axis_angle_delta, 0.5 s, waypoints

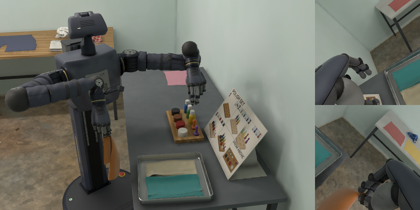R 428 -131 257, -5 3 -100, 93 -37 -5, 0, tips 17 33 124, 24 45 124, 6 44 124, -10 43 56, -22 42 51. L 571 227 372, 10 -4 -99, -88 45 -10, 50, tips 15 -14 124, 24 -79 126, 7 -80 125, -10 -40 66, -22 -39 59. Base. Camera 1482 -632 1070, -70 51 -50, 60 80 -1

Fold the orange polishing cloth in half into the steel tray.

right position: 0.0 0.0 0.0; rotation: -0.54 -0.34 0.77 0.4; thumb: 0.0 1.8 -0.6; index: -0.4 -0.7 -0.3; middle: -0.1 -0.6 -0.4; ring: 0.0 0.0 0.0; little: 0.0 0.0 0.0
left position: 0.0 0.0 0.0; rotation: 0.14 0.09 -0.99 0.3; gripper: 5.0; thumb: 0.0 0.0 0.0; index: 0.0 0.0 0.0; middle: 0.0 0.0 0.0; ring: 0.0 -0.1 -0.2; little: 0.0 0.0 0.0
base: 0.0 0.0 -0.1
